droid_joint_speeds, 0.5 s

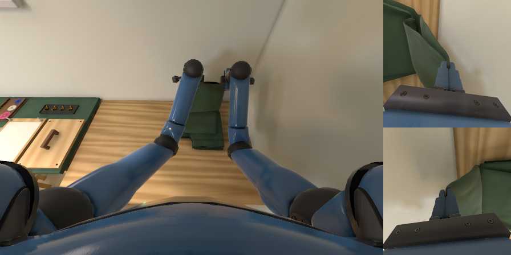R joints -4 35 102 -1 -99 -89, 698 -181 1114, 62 2 -78, -78 -3 -62, 5. L joints -24 42 89 -12 -94 -75, 704 -17 1114, 61 -5 -79, 79 -6 61, 5. Torso joints 695. Base. Head 0 57. Camera 100 0 1607, 54 0 -84, 0 -100 0

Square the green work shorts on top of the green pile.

[0.00, 0.06, -0.03, 0.00, -0.03, 0.00, 0.97, 0.01, 0.05, -0.03, 0.00, -0.02, -0.01, 0.97, 0.000, 0.000, 0.000, 0.000, 0.00, 0.00]
